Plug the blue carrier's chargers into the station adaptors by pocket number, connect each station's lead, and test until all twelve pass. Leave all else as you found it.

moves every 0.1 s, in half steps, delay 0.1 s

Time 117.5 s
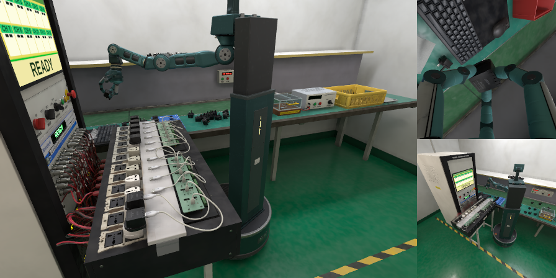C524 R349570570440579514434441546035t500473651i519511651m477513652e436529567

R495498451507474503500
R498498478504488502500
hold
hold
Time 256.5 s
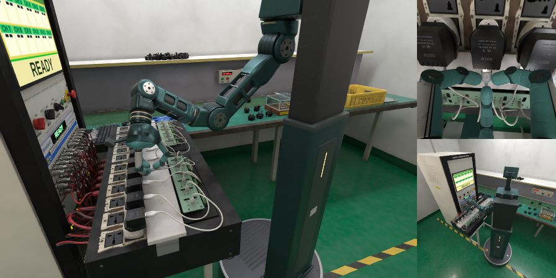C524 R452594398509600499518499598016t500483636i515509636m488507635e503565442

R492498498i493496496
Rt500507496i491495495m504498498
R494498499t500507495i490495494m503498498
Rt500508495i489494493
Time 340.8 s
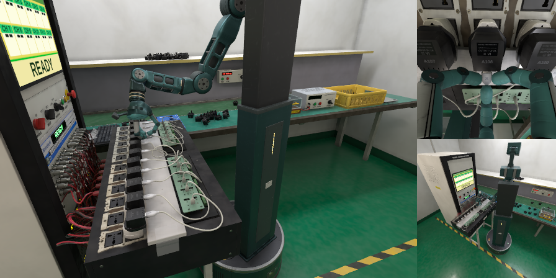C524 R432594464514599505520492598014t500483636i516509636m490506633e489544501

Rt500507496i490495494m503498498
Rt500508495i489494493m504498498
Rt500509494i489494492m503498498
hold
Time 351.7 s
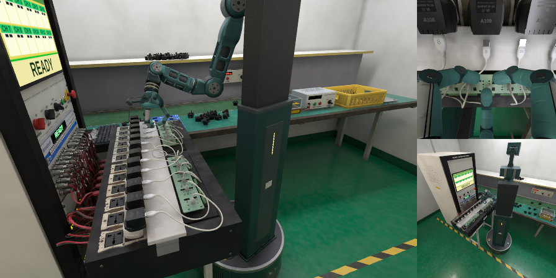C524 R437589483500600500522500598023t500480637i517510636m483510636e503551511

R486530497496500490500
R481536496495498489500
R482536495496498490500
R488532496
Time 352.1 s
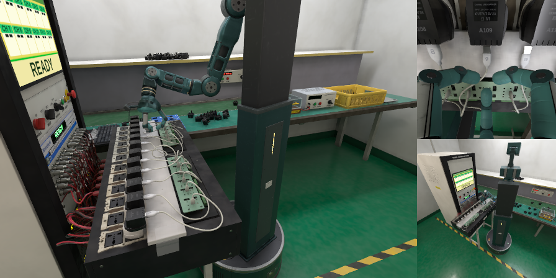C524 R434596482507600498521501598023t500480637i517510636m483510636e497549510

R494528499499500498500
R497522499
R497516499
R497510499
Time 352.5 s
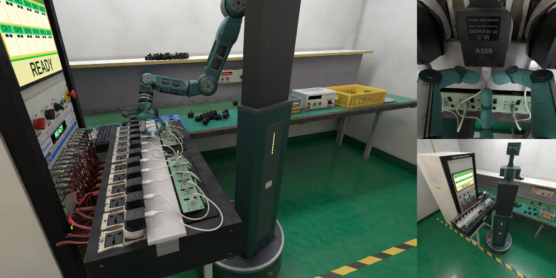C524 R433602482509600497521501598023t500480637i517510636m483510636e497549510

hold
R500502500
Rt500500499
hold
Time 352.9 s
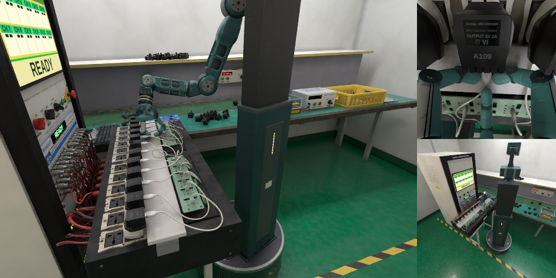C524 R432602482509600497521501598023t500480637i517510636m483510636e497549510

hold
Rt500501500m501500500
Rt500502499i497498498m503498498
hold
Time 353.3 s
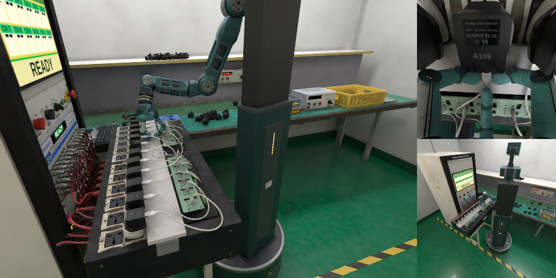C524 R433602482509600497521501598022t500481636i517510636m483510636e497549510

Rt500502499i496498498m503498498
hold
Rt500501500i499499500m500500501
Rm500500501
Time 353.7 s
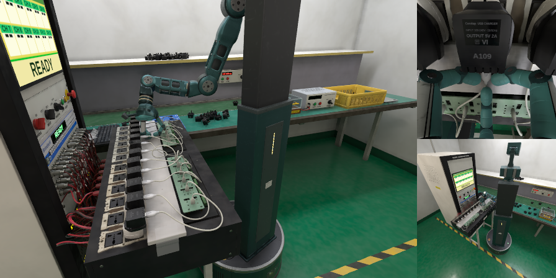C524 R433602482509600497521501598018t500482636i515508635m486508634e497549510

Rt500502500
Ri498499499
hold
Rt500502499m501499500
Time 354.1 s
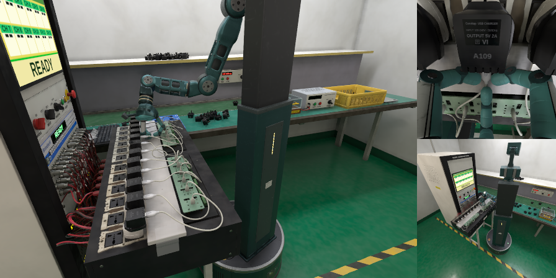C524 R433602482509600497521501598017t500482636i515508636m486508635e497549510

R500500500t500504498i496497498m503498498
R500496500t500503498m502499499
R500492500501502502500t500503499i497498499
R502488499500502504500
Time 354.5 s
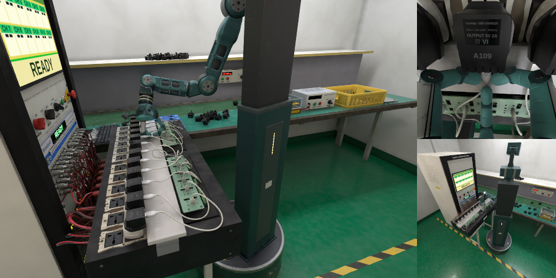C524 R433602482508600497521501598016t500482636i515508636m488507634e497549510

R502486499499504510500
R502486499496508517500t500502499m499500501
R504488500496510519500
R506488498495510522500
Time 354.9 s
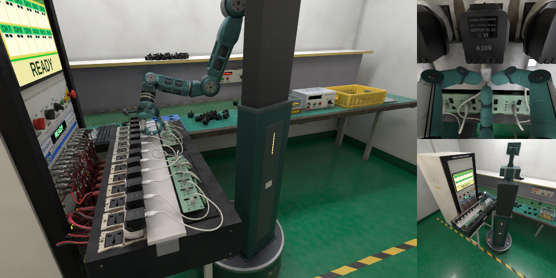C524 R433599481499600495525505597016t500482637i515509637m488507635e503551511

R503490498495510522500
R502490499497510521500
R499492498498506515500
R498496497498504508500
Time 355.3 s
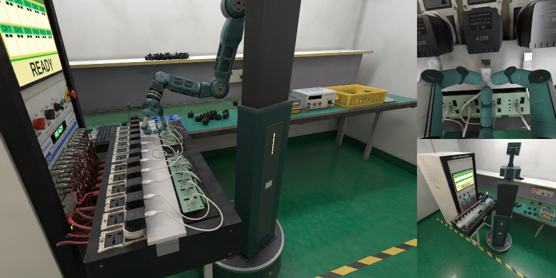C524 R433597481484598493531512594016t500482637i515509636m487507635e512553512

hold
hold
R498500501
hold
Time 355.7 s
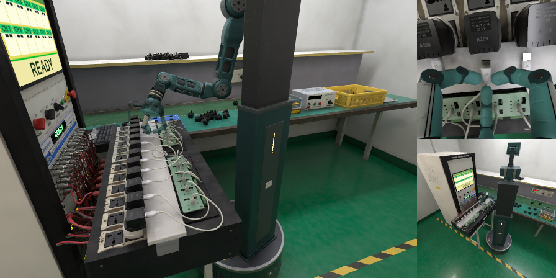C524 R432597481482598493532513594016t500482637i515509636m487507635e513554512

hold
hold
R500500500501500502500
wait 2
R497498499
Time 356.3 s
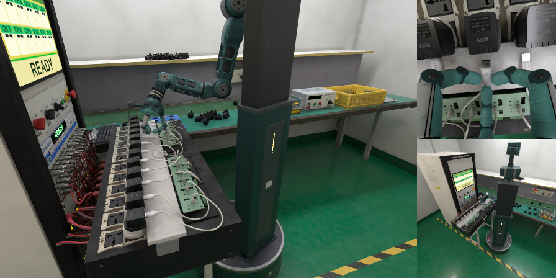C524 R432596481481598493532513594016t500482637i515509636m487507635e513554512

R494498499501502502500
R493498497
R494498499
R494498499
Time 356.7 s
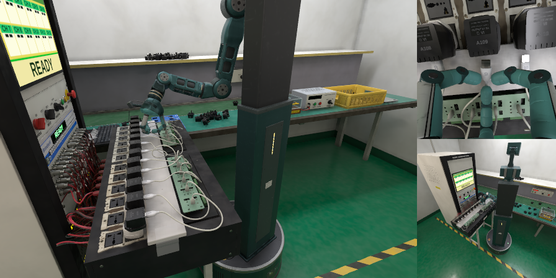C524 R431596480480598494532512594016t500482637i515509636m487507635e512553512

hold
R499500498
hold
hold
hold
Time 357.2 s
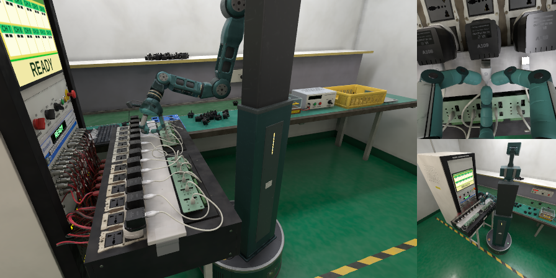C524 R431596480480598494532512594016t500482637i515509636m487507635e512553512

R497500499
R496500500501500502500
R494500499
R498502497
R498502497
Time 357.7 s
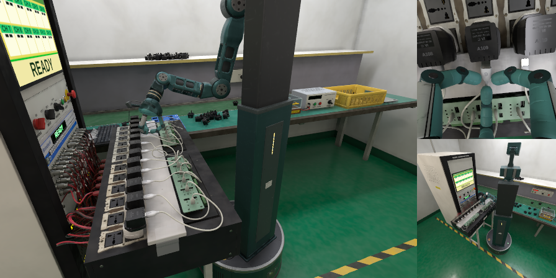C524 R430596480480598494532512594016t500482637i515509637m487507635e511553512

R498504497502500499500
R499502498501498494500
R497498499502496489500
R497496502503494486500
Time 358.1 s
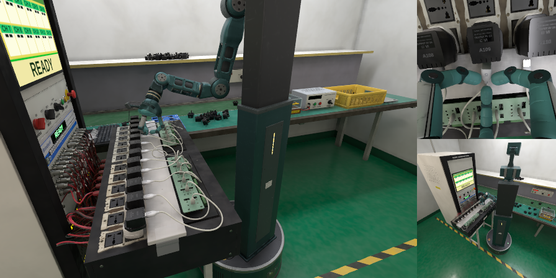C524 R430597480483599495531510594016t500482637i515509637m487507635e509553511

R497494502505492485500
R497494502505492485500
R497494502505494485500i498499498
R497494502504494483500
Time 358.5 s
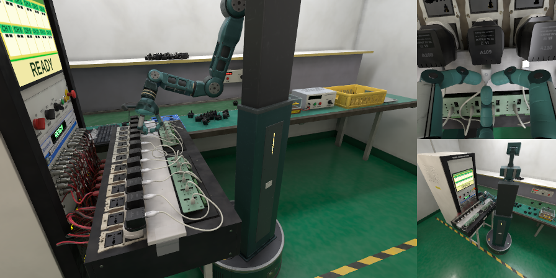C524 R430596480494600498527504596016t500482637i515508636m487507635e501551510

R496494500504494483500
R496494500503494486500
R497494502503494486500
R497494502502496489500t500503498i497498499
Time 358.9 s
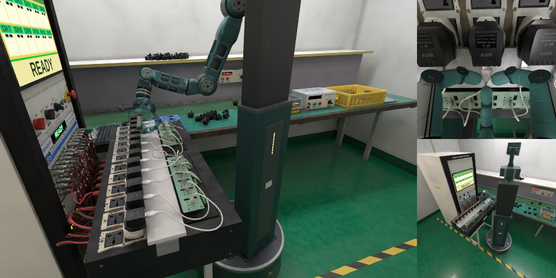C524 R429594480506600500523498597016t500482637i515509636m487507635e494548509

R497494502503498493500t500502498
hold
hold
hold
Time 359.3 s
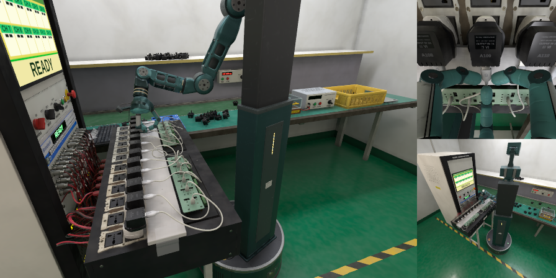C524 R429594481509600502522496598016t500482636i515509637m487507635e492547509

R497498499t500504498i495497497m502499499
R494498499i494497496m503498498
R491496496t500505497
R491498496i493496495m503498498
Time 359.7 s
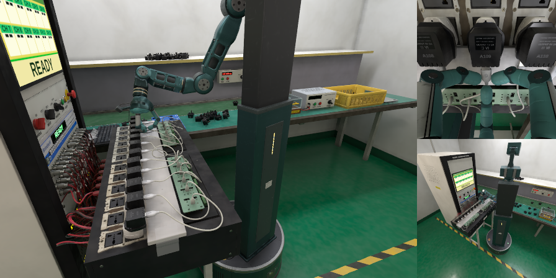C524 R428593480509600502522496598014t500483637i515509637m490506634e491547508

Rt500506496i492495494m503498498
Rt500507496i491495494m503498498
R497500499t500507495i490494493m503498498
Rt500508495i489494492
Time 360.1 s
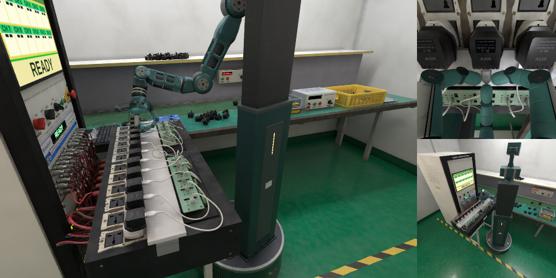C524 R428593480509600502522497598012t500483637i515508637m493504632e491546508

hold
R500500500t500504498i495497497
R503500501t500500499i499500500m499501501
R507502503501500497500t500499500i501500500m498501501
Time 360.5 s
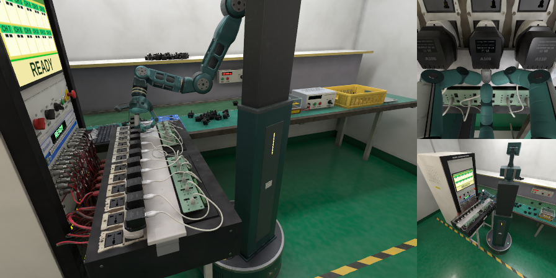C524 R428593480508600502522497598011t500483637i515508637m494503631e491546508

R512506504504500491500t500498500i502501500m497502501
R517510504505500485500t500497500i503502500m497502500
R515512502506500484500t500498500i502501500m494504502
R511510502506498487500m493504503
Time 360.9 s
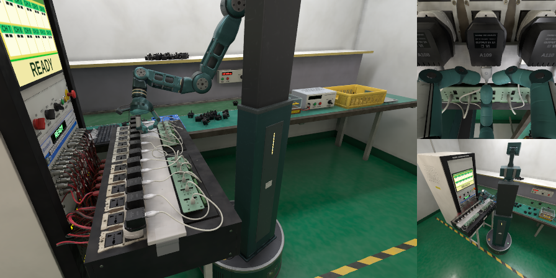C524 R431595481517598505521492597017t500480637i517510637m490506632e489546508

Rm494504504
Rm495503503
hold
hold
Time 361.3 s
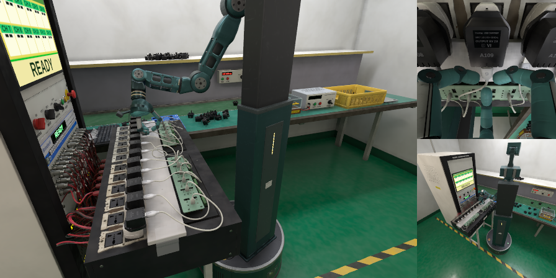C524 R432596481520598506520490597023t500480637i517510637m484509636e488545507

R500500500t500506500i495497500m504498501
R498502501500502500500m504498501
hold
hold
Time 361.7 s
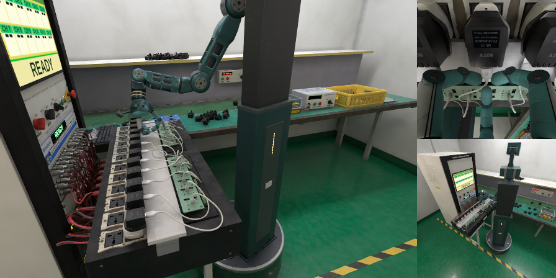C524 R431596481520598506521490597014t500485637i513507637m486508637e488545507

Rt500504497i494497496m506497496
R500498500t500507495i490494492m510494492
R499496498t500506496i492495494m509495494
R496494498m506496496
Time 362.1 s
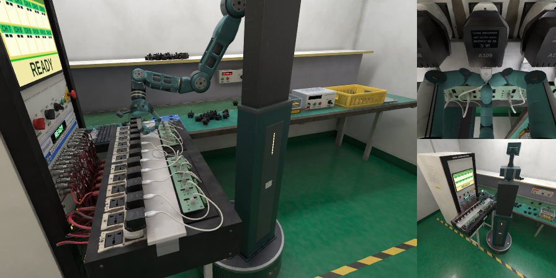C524 R432596481520598506521490597006t500487635i510506635m492505633e488545507

R494494499t500504498i494497497m503498499
R492492498t500505498i493496496m503498499
R489494498t500506497i492496495m504498498
R486496497m505497497
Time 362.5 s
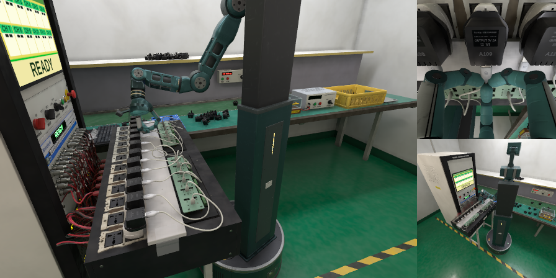C524 R431595481520598506521490597006t500487636i510506636m492504634e487544507

R485496495
R482496495i493496495m504498498
R481496496t500505497i494496496m503498499
R480496494t500504498i495497497m502499499
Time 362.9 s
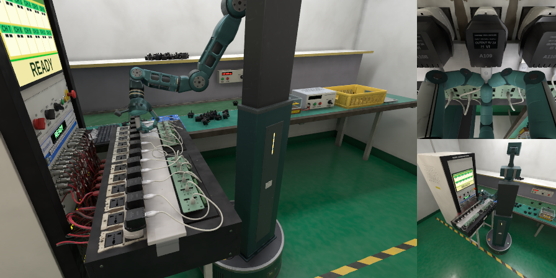C524 R430594481521598506521489597006t500487636i510506636m492505634e486544507

R480496494m502499499
R480496494t500503498i496498498m501499500
R486498497
R494500499t500503498i497498498m500500501
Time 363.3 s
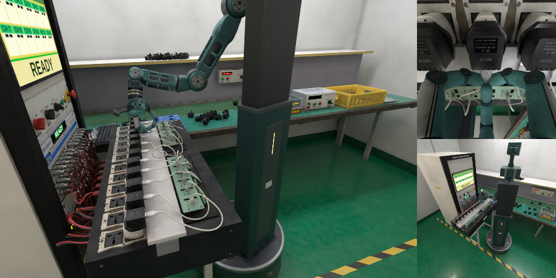C524 R429594480521598506521489597007t500487637i511506637m491505635e485543507

R500500500
R504502502t500502498
Rt500502499m499500501
Ri498499499
